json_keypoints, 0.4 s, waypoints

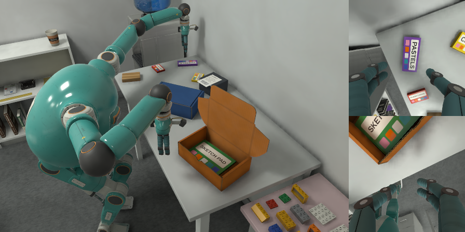R 403 -253 121, 0 0 -100, 1 -100 0, 42, tips 0 -30 146, 12 29 147, -12 29 146. L 489 655 118, 1 1 -100, 6 -100 -1, 81, tips 0 50 146, 12 -49 147, -12 -49 147. Base. Camera 487 -1005 855, -4 79 -62, 100 2 -4
{"right": {"points": [403.4, -252.4, 241.1, 403.0, -221.5, 121.1, 403.4, -283.6, 121.2], "thumb": [0.0, -30.0, 145.8], "index": [11.5, 29.2, 146.6], "middle": [-11.5, 29.0, 146.1]}, "left": {"points": [487.4, 653.0, 237.5, 491.6, 604.1, 116.9, 485.4, 705.2, 118.2], "thumb": [0.0, 49.7, 146.1], "index": [11.5, -48.6, 146.9], "middle": [-11.5, -48.7, 146.8]}, "base": [0.0, 0.0, 0.000]}

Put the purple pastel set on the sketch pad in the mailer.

{"right": {"points": [403.5, -252.2, 241.1, 403.0, -221.5, 121.1, 403.5, -283.2, 121.2], "thumb": [0.0, -29.9, 145.1], "index": [11.5, 29.1, 146.3], "middle": [-11.5, 28.9, 146.1]}, "left": {"points": [480.8, 641.0, 160.1, 483.2, 594.1, 39.5, 479.5, 691.1, 40.8], "thumb": [0.0, 47.4, 146.1], "index": [11.5, -45.6, 146.9], "middle": [-11.5, -45.6, 146.8]}, "base": [0.0, -0.3, 0.000]}
